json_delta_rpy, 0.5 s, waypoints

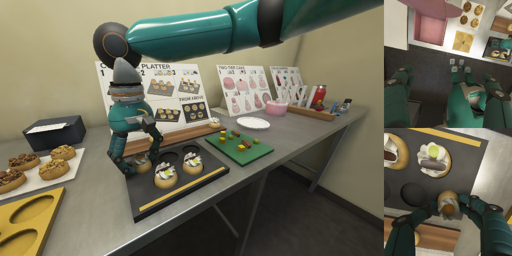R 452 -123 34, -1 0 -100, -13 99 0, 39, tips 0 -29 146, 12 28 147, -12 28 147. L 382 215 412, -1 -1 -100, 0 -100 1, 126, tips 0 75 145, 12 -74 147, -12 -74 147. Base. Head -39 24. Camera 179 -59 235, 71 -58 -41, -63 -77 0

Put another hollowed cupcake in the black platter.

{"right": {"position": {"x": -0.1, "y": 0.0, "z": 0.1}, "grip": 0.42, "thumb": {"thumb_x": 0.0, "thumb_y": -6.4, "thumb_z": 0.0}, "index": {"index_x": 0.0, "index_y": 6.6, "index_z": 0.0}, "middle": {"middle_x": 0.0, "middle_y": 6.6, "middle_z": 0.0}}, "left": {"position": {"x": -0.1, "y": 0.0, "z": 0.1}}, "base": {"forward": -0.1, "left": -0.1, "turn_left": 0.0}}
